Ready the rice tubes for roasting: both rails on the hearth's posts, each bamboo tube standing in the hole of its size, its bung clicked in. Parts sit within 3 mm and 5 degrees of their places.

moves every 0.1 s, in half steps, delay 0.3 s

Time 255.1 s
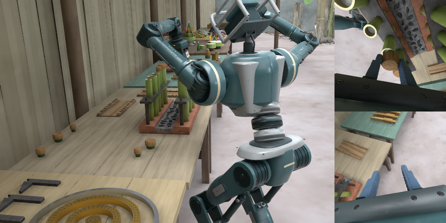C517 R610551766478568570594494535051e679556701 L520577699521597514444500583038e480529620

hold
hold
L499514502
L498530504
L498538504
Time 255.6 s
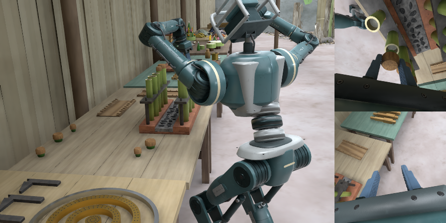C517 R610551765478568570594494535051e679556701 L523578700521597514445500583038e482529623

L499536502
L500536500
L501538498497500501500
L498540499493500501500
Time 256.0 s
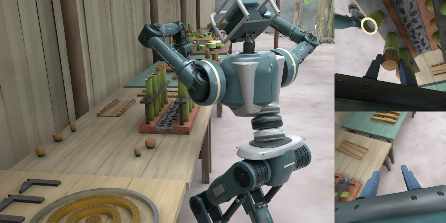C517 R610551766478568570594494535051e679556701 L523583701521597514445500584038e481530623

L498552499
L498554499
L498546499493500501500
L498534499495500502500
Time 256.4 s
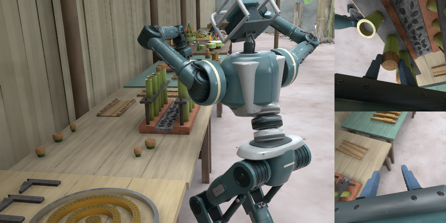C517 R611551765478567571594494535051e679556701 L523586701522597515445500583038e481532624

L498524499496500503500
L500520500
hold
hold
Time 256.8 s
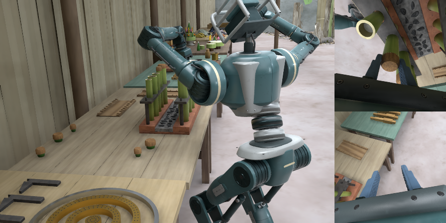C517 R611551765478567571594494535051e679557701 L523587700522596514445501583038e480532624

hold
L499510502499500502520
L499502502500500500500
L500500500
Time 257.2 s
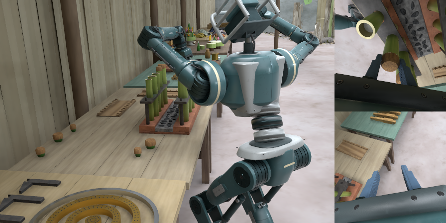C517 R610551765478567570594494535051e679556701 L523587700522597514445501583038e480532624

hold
hold
hold
hold
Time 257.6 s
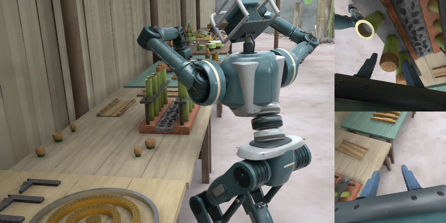C517 R610551766478568570594494535051e679556701 L523587701522597514445501584058e480532624

hold
hold
hold
hold
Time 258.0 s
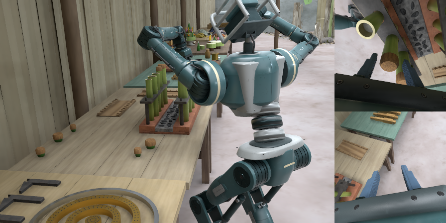C517 R610551765478568570594494535051e679556701 L523587701522597514445501583058e480532624

hold
hold
hold
hold
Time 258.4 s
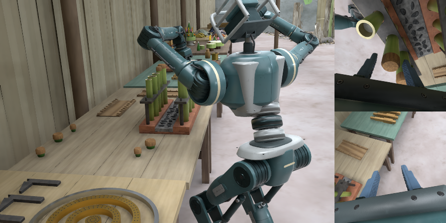C517 R610551765478568570594494535051e679556701 L523587701522597514445500583058e480532624

hold
hold
hold
L488486492500504500516
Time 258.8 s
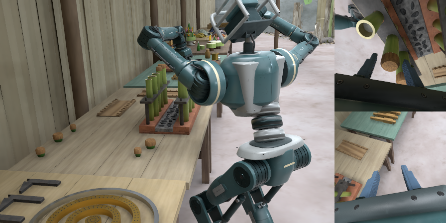C517 R610551765478568570594494535051e679556701 L523587701522597514445500583058e480532624

L473474483501510498500
L454466467504516497500
L441468452502520496500
L432474437503526495500
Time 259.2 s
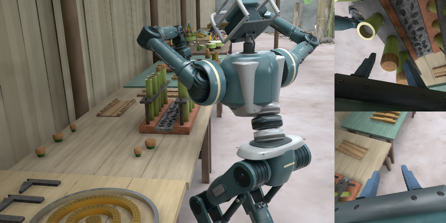C517 R610551766478568570594494535051e679556701 L522585700522597514447500585069e480532623

L429488429503530495500
L431506421503530495500
L435518417501532494500
L441528415501534494500e462536427
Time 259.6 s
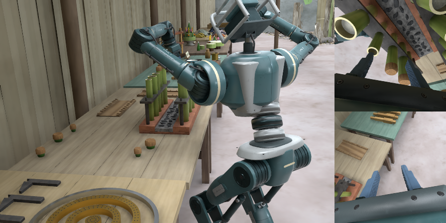C517 R610551766478568570594494535051e679556701 L509580689527595512461500592074e472534613

L447536415501534494500
L454544414501534494500
L457550413499534493500
L460554415499536493500
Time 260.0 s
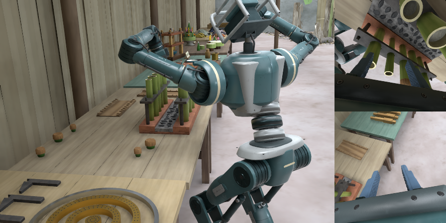C517 R610551766478568570594494535051e679556701 L496584672533594506483500599074e463542597

L465556415498536495500
L469560415498536495500
L471562416498534495500
L473566417497534492500
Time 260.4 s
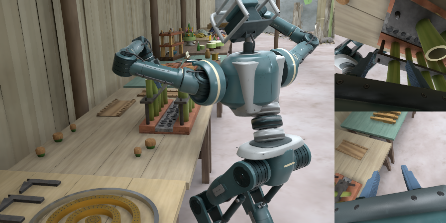C517 R610551766478568570594494535051e679556701 L487594654539592497508500600074e457552583

L475566417496534494500
L478568419498534495500
L481570418498532495500
L483572419496530494500
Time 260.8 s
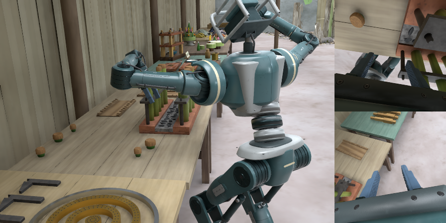C517 R610551765478568570594494535051e679556701 L482607636541590486532500595074e456562570

L484572422495528496500
L486570427497526496500
L489566433499524497500
L492554446498518499500
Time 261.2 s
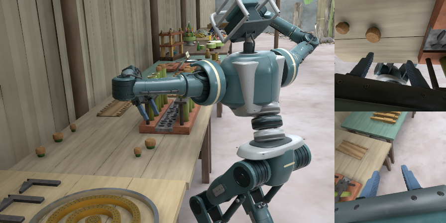C517 R610551765478568570594494535051e679556701 L478622619540588475553500585074e458570559

L495538460498512499500
L496520480500506500500
hold
hold
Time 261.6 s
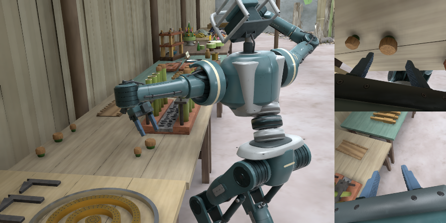C517 R610551765478568570594494535051e679556701 L476634606537587468565500576074e462575550

L500500500
L500502500
L501516498
L503532499497500501500
L501540498
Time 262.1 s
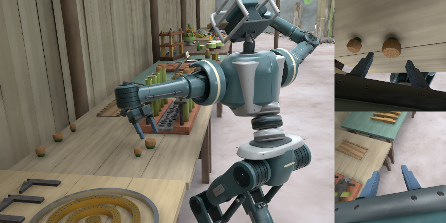C517 R610551766478568570594494535051e679556701 L476636604537587467566500575074e462575548

L500538500
L500526500
L500510500
hold
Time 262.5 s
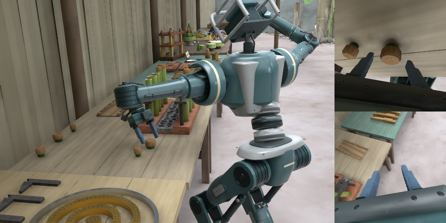C517 R610551766478568570594494535051e679556701 L476643604536587466567501575074e462576550

hold
L500498500500500500460
L500500500500500500460
L500500500500500500460
L500500500500500500460
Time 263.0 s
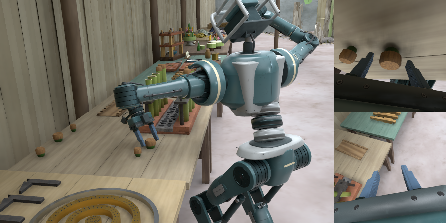C517 R610551765478568570594494535051e679556701 L476645604536587466567501575074e461576550

L500500500500500500460
L500500500500500500460
L500500500500500500490
L500500500500500500490
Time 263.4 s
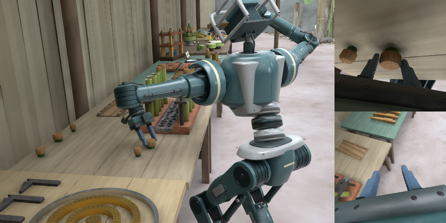C517 R610551765478568570594494535051e679556701 L476645604536587466567501575047e461576550

L500488500500500500490
L500470500
L506444507
L512422517500496500500
L521410530500490500500
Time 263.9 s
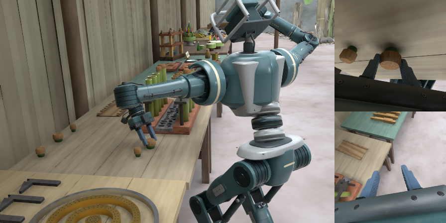C517 R610551766478568570594494535051e679556701 L476644604536587466567501575046e461576550

L533406542500486500500
Re500502500 L542406551498482499500e485470537
L546408557499482497500e483462545
L547412560501480498500e486458549
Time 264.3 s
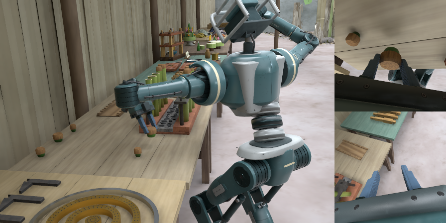C517 R610551765478568570594494535051e679556701 L478629607537587468564501577046e462574550

L549416561501480498500
L550416563500478500500
L553418565500478500500
L554422568501478498500
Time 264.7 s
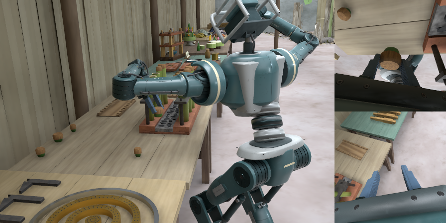C517 R610551765478568570594494535051e679556701 L487610619541587473553501585046e458567559

L554424569501480498500e504444562
L554430574501480498500e511440567
L556436579500480500500
L554448583500482500500
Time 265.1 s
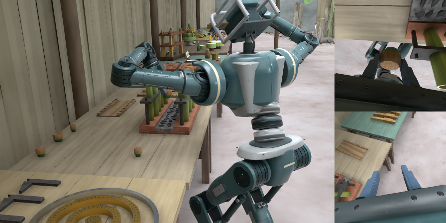C517 R610551765478568570594494535051e679556701 L498593632545587480540501592046e457558571

L550464586501484498500
L542480579501488498500
L532494564501492498500
L520500542
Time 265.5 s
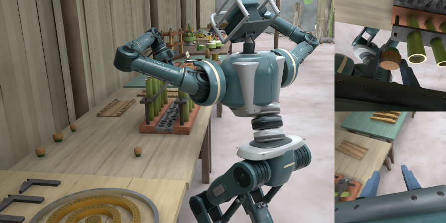C517 R610551765478568570594494535051e679557701 L509580649547587486527501596046e460546586

L507502519500498500500
hold
hold
hold
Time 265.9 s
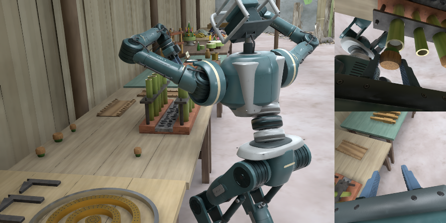C517 R610551766478568570594494535051e679557701 L516577662549587489521501598046e463541598

hold
hold
L501500498
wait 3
L497514501
L497530501502500501500
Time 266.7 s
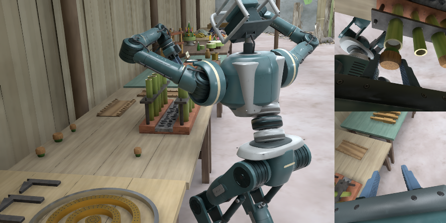C517 R610551765478568570594494535051e679557701 L516578663549587489520501598046e463541599

L497538501
L499536502
L499536502497500501500
L500542500496500500500e497508505
L500550500494500499500
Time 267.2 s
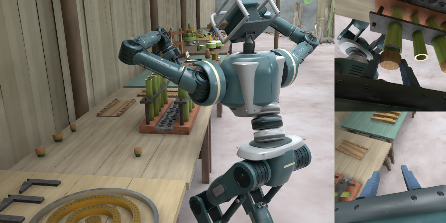C517 R610551766478568570594494535051e679557701 L516582663548587490520500598046e462543598

L498560499493500501500
L498552499
hold
L498538499
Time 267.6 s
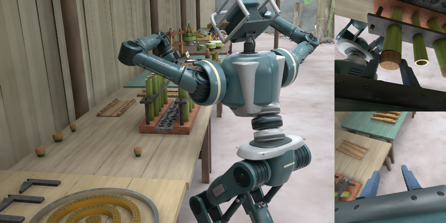C517 R611551765478567571594494535051e679556701 L516586663550586489520500598046e462544599

L498526499499500506500
L498524499
hold
L500522500
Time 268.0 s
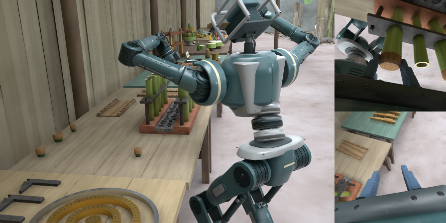C517 R611551765478567571594494535051e679557701 L516587663551585488520501598046e461545599

hold
L498522499500502504520
L498512499501500503500
L500498500501498498500
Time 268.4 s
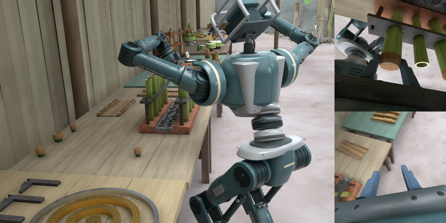C517 R610551765478567570594494535051e679557701 L516587663551586489520501598046e461545599

L502482501
hold
hold
hold
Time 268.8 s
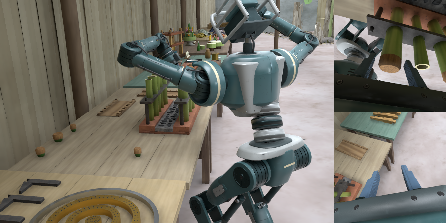C517 R610551766478568570594494535051e679557701 L516587663551585489519501598066e461545598

hold
L488484501500500500492
L474470503
L450464499500502500500
L430472489
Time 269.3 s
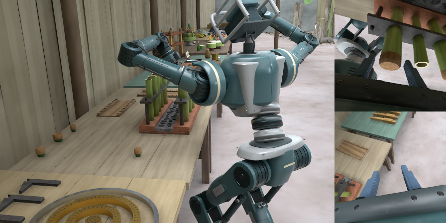C517 R610551765478568570594494535051e679557701 L516586663551586489519501598066e461545598

L415498473500504500500
L410526456502504501500e483526448
L414546444501506503500e481534436
L423552437499506502500e484538435
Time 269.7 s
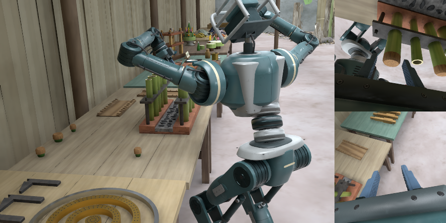C517 R610551766478568570594494535051e679557701 L506580662551586489520501598058e461545596

L432558433499506502500e487542434
L437562428500506500500e491544430
L442562426500506500500
L447564424499506502500
